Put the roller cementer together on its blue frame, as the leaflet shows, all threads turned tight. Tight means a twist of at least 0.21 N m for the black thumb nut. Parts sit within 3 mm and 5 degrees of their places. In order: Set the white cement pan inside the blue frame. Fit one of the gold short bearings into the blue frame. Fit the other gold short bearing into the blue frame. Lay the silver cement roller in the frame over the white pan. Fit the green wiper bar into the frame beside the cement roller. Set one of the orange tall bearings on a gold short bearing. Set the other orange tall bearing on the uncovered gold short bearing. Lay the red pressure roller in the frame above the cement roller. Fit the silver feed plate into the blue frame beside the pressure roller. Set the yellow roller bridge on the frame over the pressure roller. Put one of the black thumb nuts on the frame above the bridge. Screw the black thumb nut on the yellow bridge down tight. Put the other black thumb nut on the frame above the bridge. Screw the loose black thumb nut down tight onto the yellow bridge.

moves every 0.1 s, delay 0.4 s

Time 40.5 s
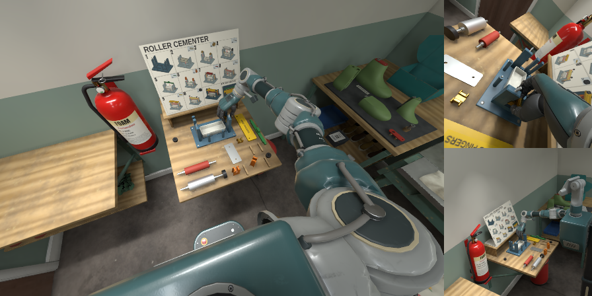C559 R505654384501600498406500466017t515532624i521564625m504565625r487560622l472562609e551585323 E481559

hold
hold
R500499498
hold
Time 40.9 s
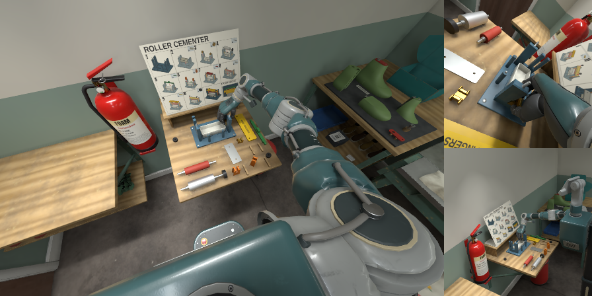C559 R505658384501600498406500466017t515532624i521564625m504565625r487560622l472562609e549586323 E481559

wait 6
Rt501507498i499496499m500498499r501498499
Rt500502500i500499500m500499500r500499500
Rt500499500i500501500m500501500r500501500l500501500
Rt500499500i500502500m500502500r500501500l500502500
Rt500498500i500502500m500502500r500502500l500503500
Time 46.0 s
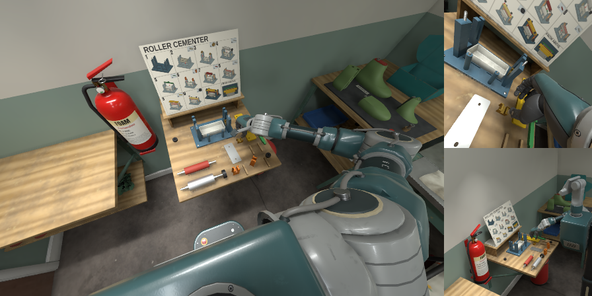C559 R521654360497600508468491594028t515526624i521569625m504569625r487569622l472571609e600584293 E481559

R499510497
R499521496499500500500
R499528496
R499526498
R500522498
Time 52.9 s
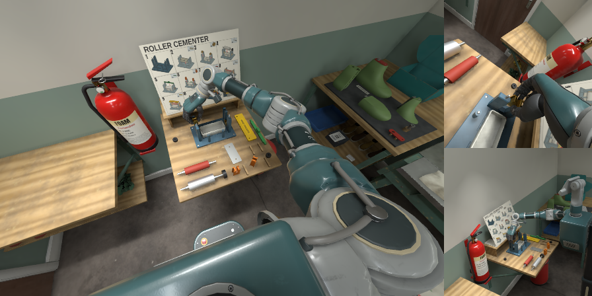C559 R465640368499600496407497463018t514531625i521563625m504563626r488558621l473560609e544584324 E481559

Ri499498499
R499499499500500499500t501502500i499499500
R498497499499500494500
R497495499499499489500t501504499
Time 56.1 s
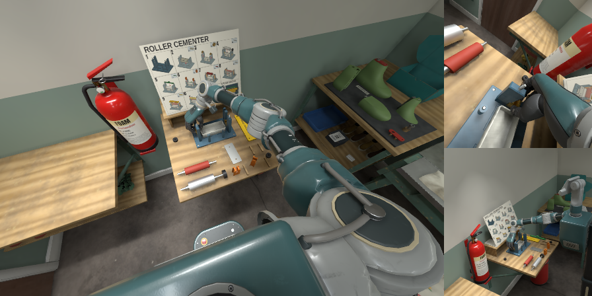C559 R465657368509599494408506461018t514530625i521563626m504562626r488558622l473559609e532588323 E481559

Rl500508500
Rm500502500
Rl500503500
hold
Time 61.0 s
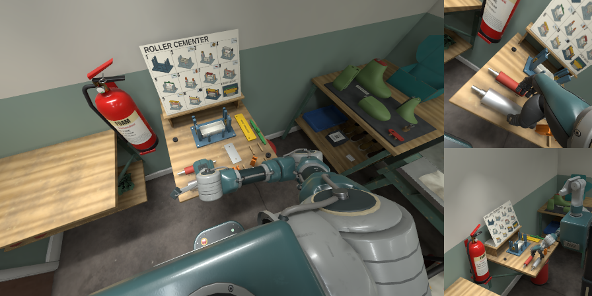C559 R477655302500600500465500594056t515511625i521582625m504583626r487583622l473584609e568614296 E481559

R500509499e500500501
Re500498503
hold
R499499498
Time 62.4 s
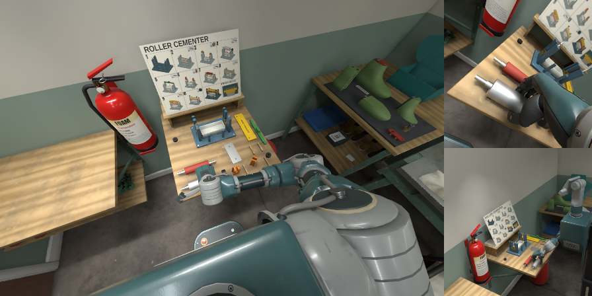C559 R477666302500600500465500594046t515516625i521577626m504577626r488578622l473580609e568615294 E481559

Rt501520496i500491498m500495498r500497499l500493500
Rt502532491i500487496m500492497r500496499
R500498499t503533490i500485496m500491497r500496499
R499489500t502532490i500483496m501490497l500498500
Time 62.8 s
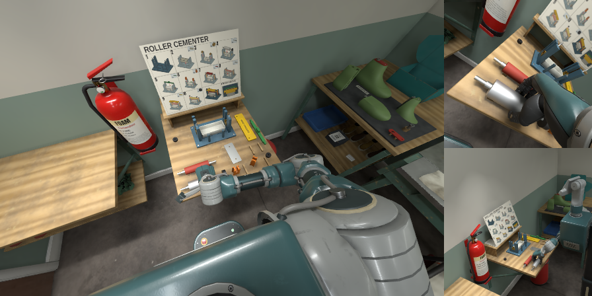C559 R477666302500600500465500594041t515517625i521572626m504573626r487573622l473576609e568615294 E481559

R499478500
R498464501500500500500
R499454503i499482495
R500447510e496486518
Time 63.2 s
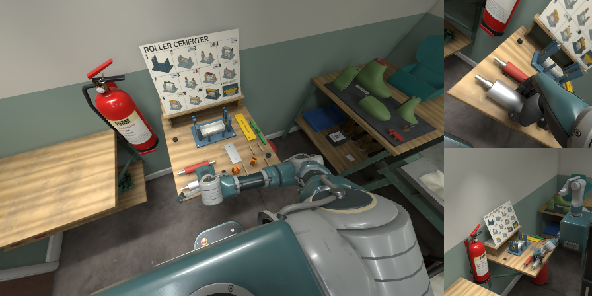C559 R478666301500600500465500594037t516520624i521572625m504573625r487573622l473570609e568615294 E481559

R501447516e497482521
R503451525e500478522
R503456531t500531490r501496499l500498499e504477521
R505462538e508475519
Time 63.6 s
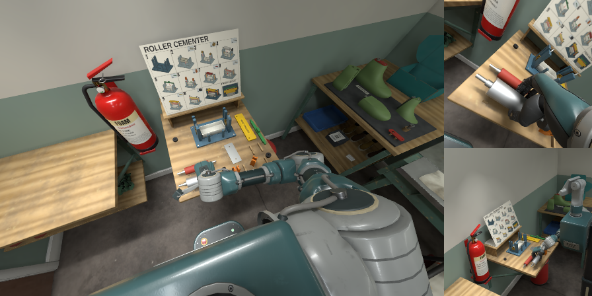C559 R477652303500600500465500594037t517520624i521572626m504572625r487573622l473569610e567612299 E481559

R505467543e510475516
R506474547e512476512
R506479549e512478510
R507485551e511481507
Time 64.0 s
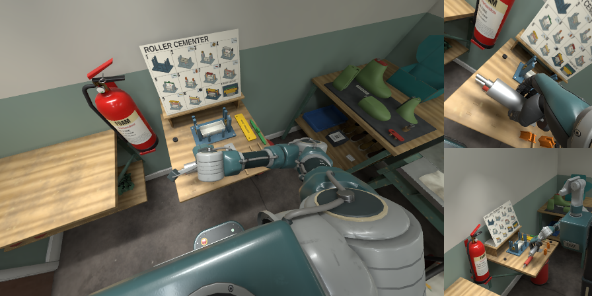C559 R479634314500600500464500593037t516520624i521572625m504572625r487572621l473568609e568603307 E481559

R507490552e508484506
R507495553e506487505
R506499552e503490505
R507504552
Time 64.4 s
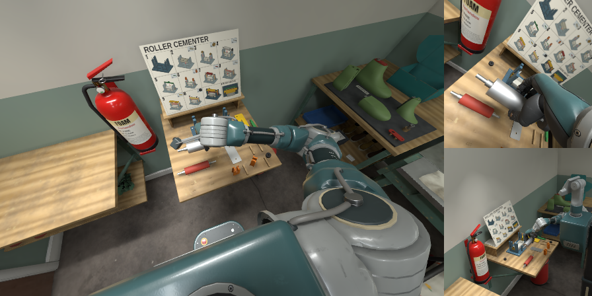C559 R481625333501600500464500593037t516520624i521572625m504572625r488572621l473568609e572594311 E481559

R507509550
R506514545
R505518538t499531490m500490497l501500500
R503521528
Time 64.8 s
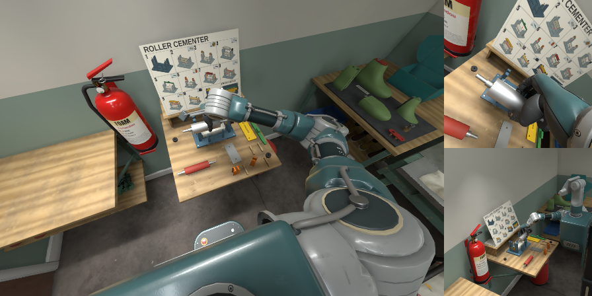C559 R484624355501600500464501593037t516520624i521572625m504572625r488572621l473568609e572590313 E481559

R502521518
R500518508
R500513503
R499506499
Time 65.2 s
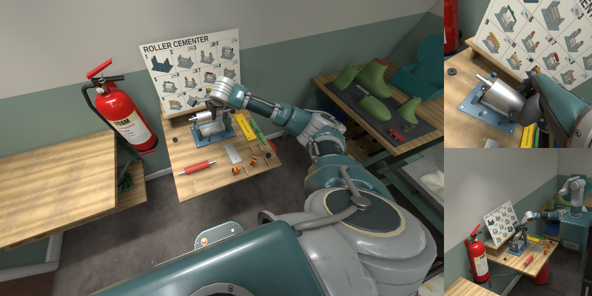C559 R487631373501600500464501593037t516520624i521572625m504572625r488572621l473568609e570591314 E481559

hold
hold
hold
R499499499500498500500
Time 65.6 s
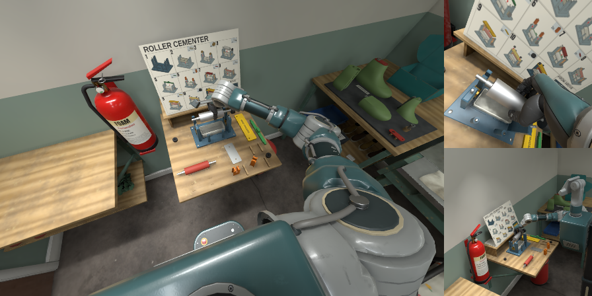C559 R487638377501600500464500593037t516520624i521572625m504572625r488573621l473569609e569593313 E481559

R499502500500496501500
R500511499
R500520499
R499525498e497507497
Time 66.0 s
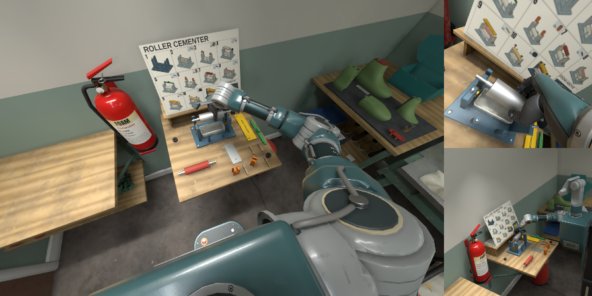C559 R487639377500600500464500593037t516520624i521572625m504572625r488573621l473569609e569593313 E481559

R499523499e497506497
R500518499e497505498
R500512498e498505498
R500506498e498503499
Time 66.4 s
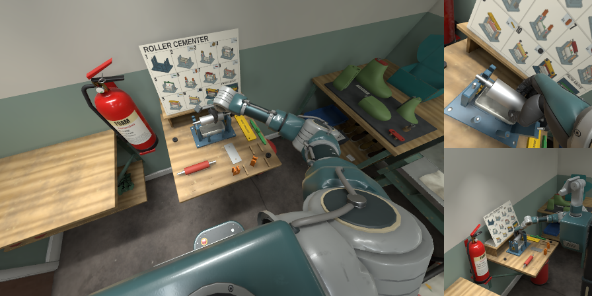C559 R487646377500600500461500592037t516520624i521572625m504572625r488573621l473569609e568595311 E481559

Rt498531490l499500500e499501500
R499497499
hold
hold
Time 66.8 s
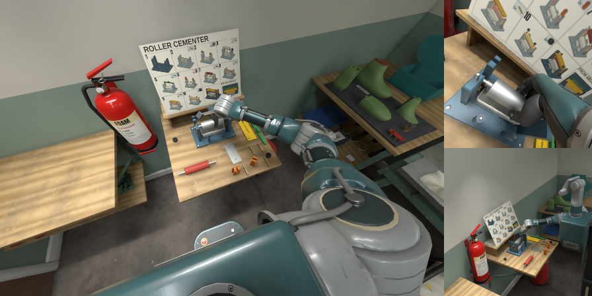C559 R487653377500600500461500592037t516520624i521572625m504572625r488573621l473569609e568597310 E481559

hold
R499499498501501499500
R498500498501502499500
R498502498
R499502499500501500500
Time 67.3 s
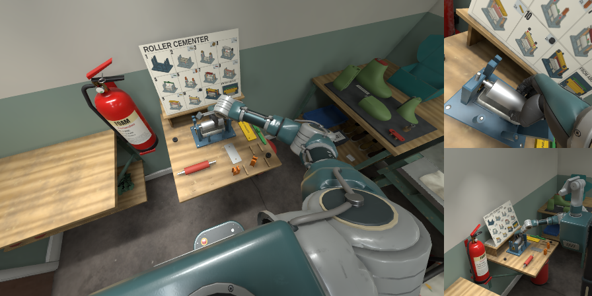C559 R487653377500600500461500592037t515520624i520572625m504572625r488573621l472569609e568597310 E481559

R500504499
R500505499
R500506498
R500506498t501532490r500496499l501499500
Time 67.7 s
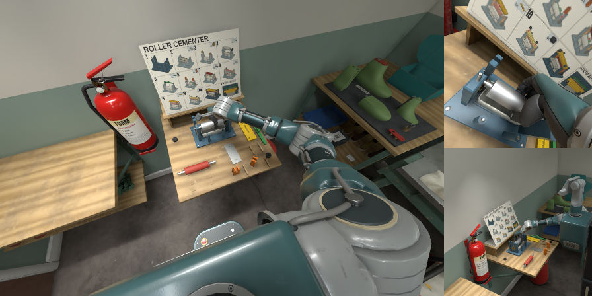C559 R487654377500600501463500593037t514520624i520572625m504572625r488573621l472569609e567598310 E481559

R499503498
hold
hold
hold
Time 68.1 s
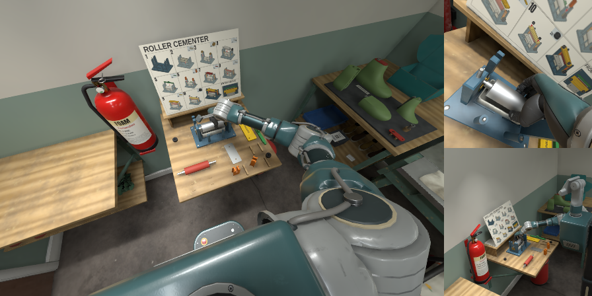C559 R487657377500600500463500593037t515520624i520572625m504572625r488573621l473569609e566600310 E481559

R499499499t500516497i500491499m500495499r500498500
Rt500501500i500499500m500499500r500499500l500501500
Rt500499500i500501500m500501500r500501500
Rt500499500i500502500m500502500r500502500l500502500
Rt500499500i500503500m500503500r500503500l500503500
R500500498t500499500i500503500m500503500r500504500l500504500
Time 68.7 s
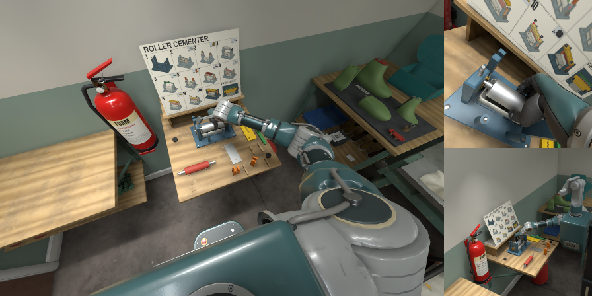C559 R487658377500600501463499593038t515519624i520572626m504573626r487573622l473569609e566600310 E481559

Rt500493500i500508500m500507500r500508500l500511500
Rt500495500i500506500r500506500
Ri500504500r500503500l500508500
Rt500500499
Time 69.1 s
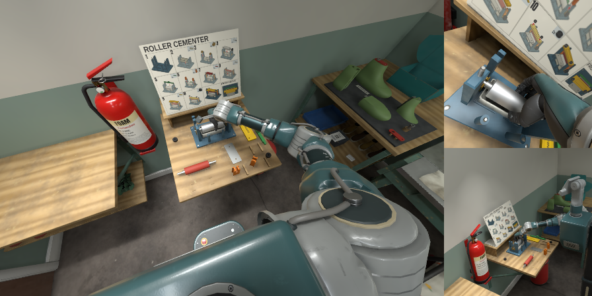C559 R486658377500600501463499593043t515517625i521575626m504575626r487575622l473572609e566600310 E481559

R500492499t500501500
R500479499
R501462499m500499499
R505451498e512479508
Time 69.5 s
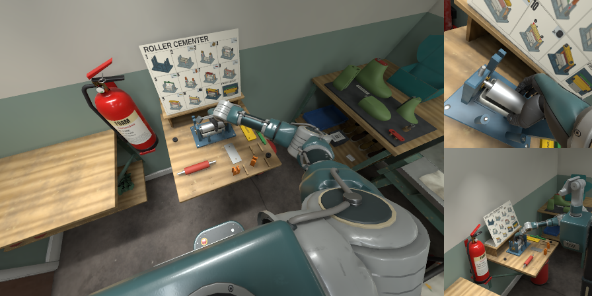C559 R487658377500600501463500593054t515512625i521581626m504581626r487581622l473582609e566600310 E481559

R512446497
R521448495501501498500
R530455493503502494500
R537464492506503489500
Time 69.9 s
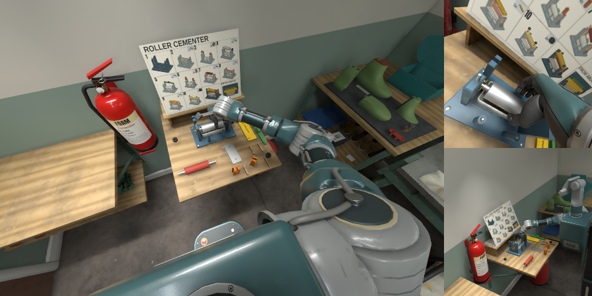C559 R487648377500600501463499593053t515513625i521581626m504581625r487581622l473583609e569595312 E481559

R542477491508505484500
R546489491509505482500
R548501492509505482500
R549511493509505482500
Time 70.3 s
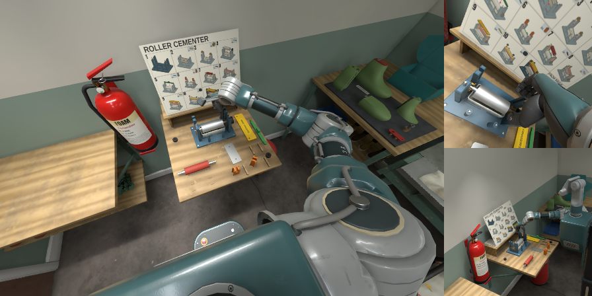C559 R497629376505600504465498594053t515513625i521581626m504580625r487581622l473583609e578587312 E481559

R546520495508505481500
R542528496507505481500e511501490
R537535498507504481500e506505492
R532539500506504483500e500510494
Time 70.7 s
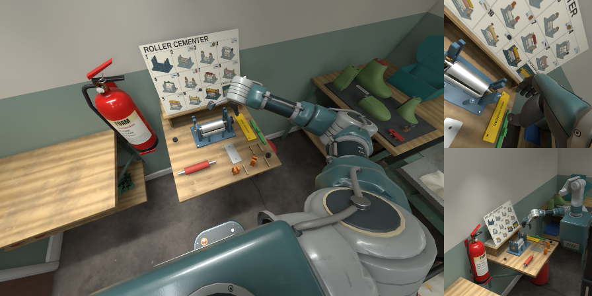C559 R517625373529594515471494595053t515513625i521581626m504580625r487581622l473583609e587583307 E481559

R526539501505503487500
R520535502503501493500
R514529501501500497500
R509521501
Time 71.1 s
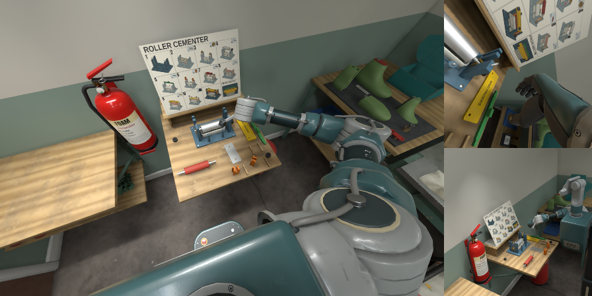C559 R534637373553582522474490596053t515513625i521581626m504580625r487581622l473583609e589585304 E481559

R505513500
R502505500
hold
hold
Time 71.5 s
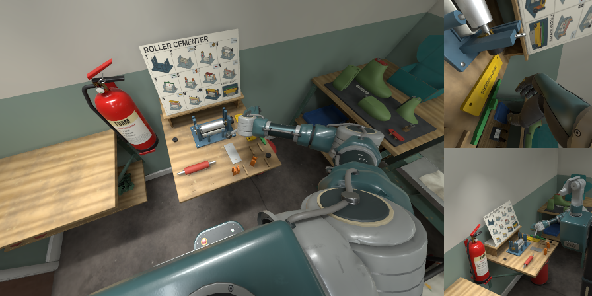C559 R542650374561576524475490596053t515513625i521581626m504580625r487581622l473583609e589589301 E481559

hold
hold
R501504499t500505500i500495500m500496501r500495500l499494500
R502509500
R503513500i500495500m500495501r500495500
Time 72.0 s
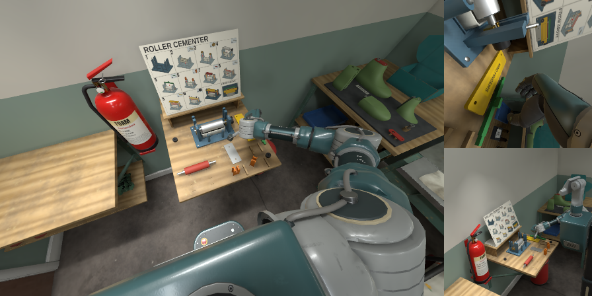C559 R543653375561576524475490596053t515513625i521581626m504580625r487581622l473583609e589590301 E481559

R503513500500500501500m500499500r500497500
R505517500t501509499i500495499m500497499
R507520501t500501499i500498499m500498499
R506519502t500501500m500499500
R505515501t500497500i500501500
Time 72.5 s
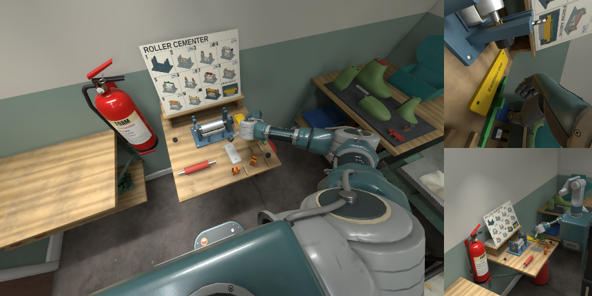C559 R544657375560576523475490596044t515517625i521576626m504576626r487576622l472577609e588591301 E481559

R503508500
hold
R499499499
hold
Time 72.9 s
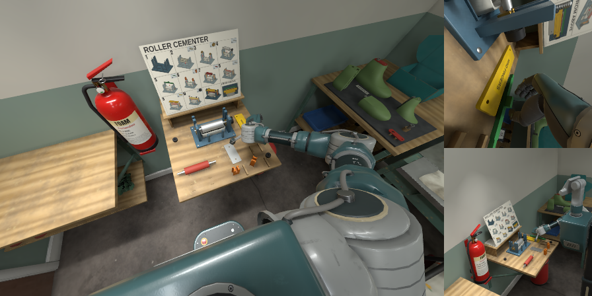C559 R547664376560577523476490596039t515520624i521573625m504574625r487575622l472577609e587594300 E481559

hold
Rt500505500i500496500m500494499r500494500l500493500
Rt500511500i500490500m500488499r500489500l500488500
Rt500511500i500489500m500488500r500488500l501487500
Rt500504500i500495500m500497500r500496500l501496500
Rt500504499i500500499r500498500l500499500
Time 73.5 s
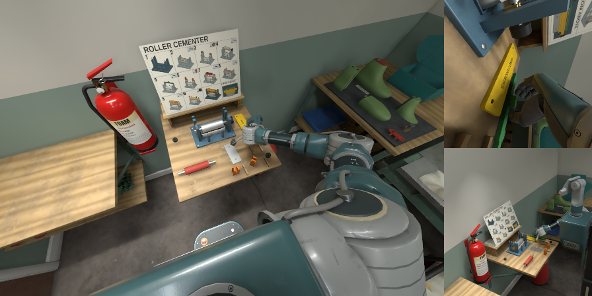C559 R547666376560577523475490596040t515519624i521574625m504575626r487575622l472577609e587594300 E481559

Rt501511496i500496498m500501499
Rt502518494i500492497m500498498
Ri500490498
R499493499t501514496i500487497m500497499r500498500l500498500e502494503
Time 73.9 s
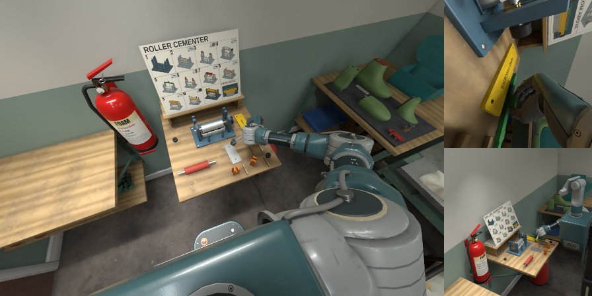C559 R547666376560577523475490596024t515526625i521567626m504564625r487564622l473565609e587594300 E481559

R499483499
R499470499
R497459499500499500500i499485496m500498500r500499500l500499500
R494455499500495500500
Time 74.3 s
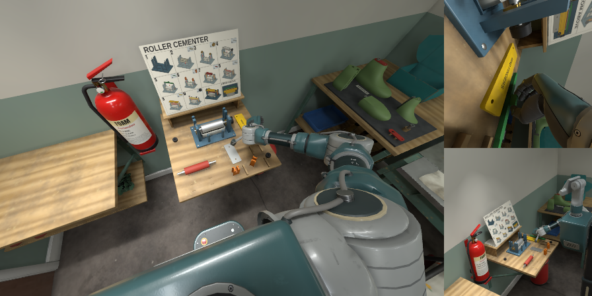C559 R547666376560577523475490596020t516531623i521569625m504563623r487563622l472566609e588593300 E481559

R491459498500488500500
R488466498500482499500t503514496r500499500l500499500
R485470499500480499500
R482472500500480500500
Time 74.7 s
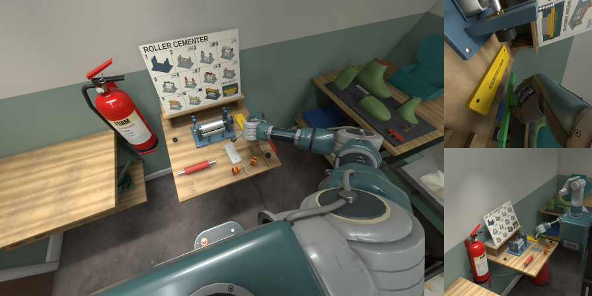C559 R547653376559577524474490596018t514532623i522568625m504561623r487561622l472564609e592587300 E481559

R479474500500481500500
R477476500500481500500
R475479500500480500500
R473481501500480500500t504514496i499484496m500499500e503487502
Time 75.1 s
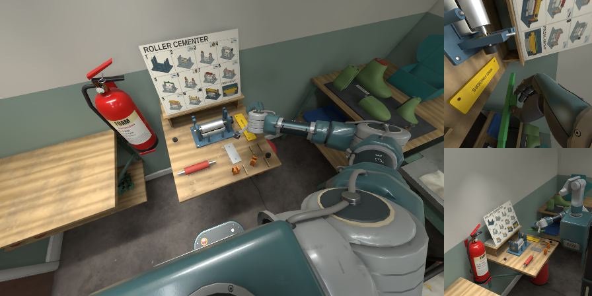C559 R541640377552576538452490587018t514532623i522568625m504560623r487561622l472563609e598579298 E481559

R472484501500480500500
R470487501500480501500
R470490501500480501500
R469491502500481500500
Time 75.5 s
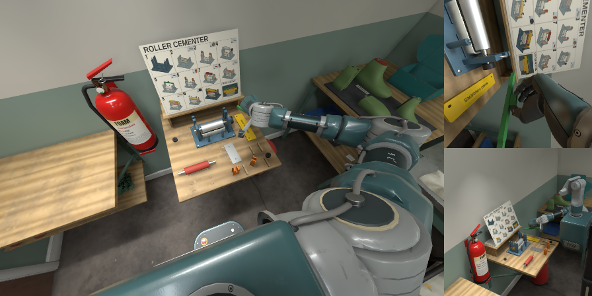C559 R532631377540576550430490571018t514532623i522568625m504560623r487560622l472563609e600574298 E481559

R469492502500481500500
R468494502500480500500
R469496502500480500500
R468498502500480500500
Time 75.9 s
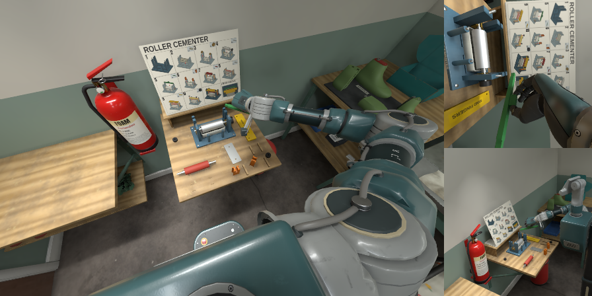C559 R519626379525577559413490549018t516531623i522568626m504559623r487560622l472563609e598572300 E481559

R468500502500480501500
R468502502500480501500
R468504502501480500500e481482521
R470506502501481500500e478481522
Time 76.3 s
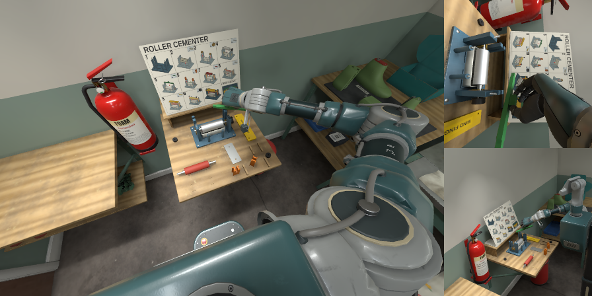C559 R506624380508577564403490524018t516531623i522568626m504559623r487560622l472563609e594571305 E481559

R474507502500483500500t504515496i498484495r500499500l500499500e479489518
R477508502500486500500
R479510500500488500500
R482512498500491500500
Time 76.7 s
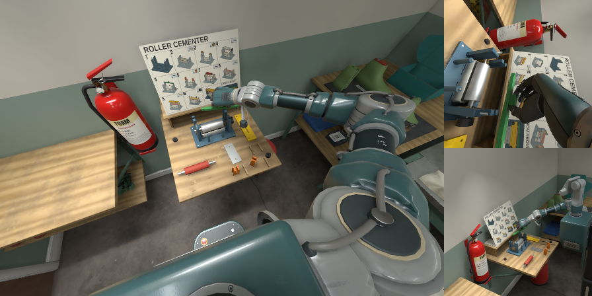C559 R493626381490576564401490496018t516531623i522568626m504559623r487560622l472563609e587565313 E481559

R488512498
R493510498
hold
hold
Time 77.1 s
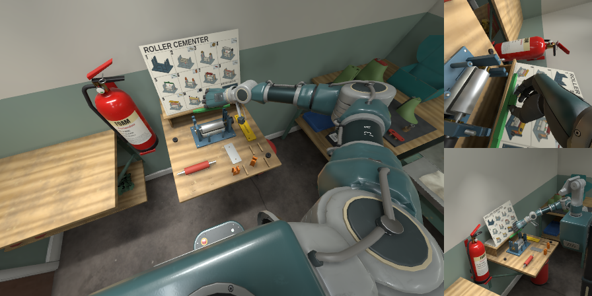C559 R484630383478577560403490478018t517531624i520568626m504559623r487560622l472562609e580569317 E481559

hold
hold
R499500498t501515495
R501501498502497500500
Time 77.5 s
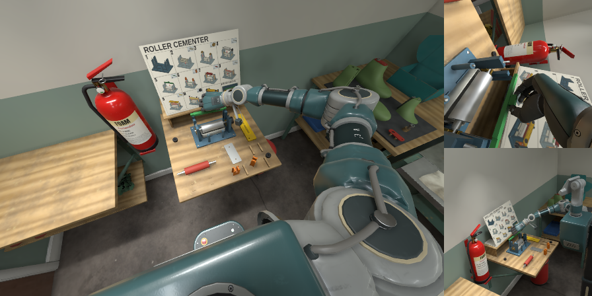C559 R482633383476577560404490475018t517531624i520568626m504559623r487560622l472562609e579571317 E481559

R503502497505494499500
R503503496504495499500
R501503497
R499505498
R498506498
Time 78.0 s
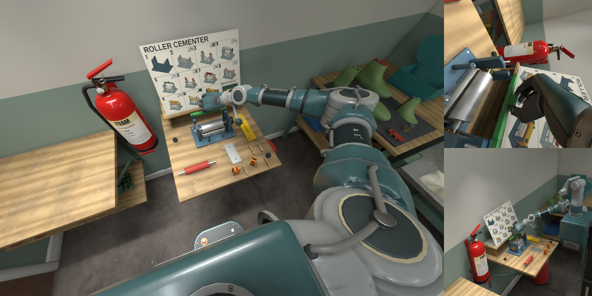C559 R482634383475576560404490473018t516531624i520568626m504559623r487559622l472562609e580573316 E481559

R498506498
R499505498
R500505498
hold
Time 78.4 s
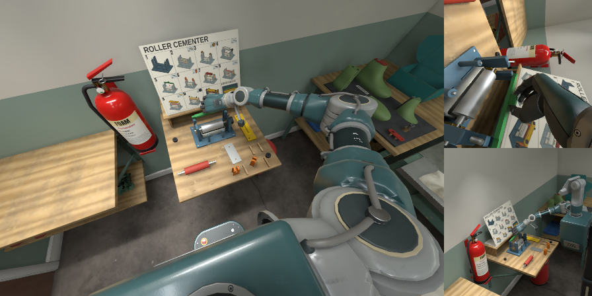C559 R483636382473574562405491469018t516531624i520568626m504559623r487559622l472562609e579575315 E481559

hold
Rt501515496
hold
hold
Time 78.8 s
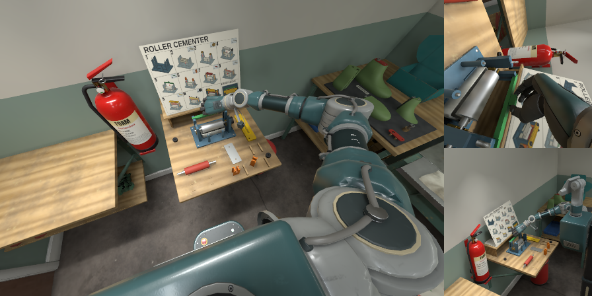C559 R483638382473574562405491469018t516531624i520568626m504559623r487559622l472562609e579576315 E481559

hold
R499505499498500500500
R499512499497500500500
R499520498497500500500e493512500
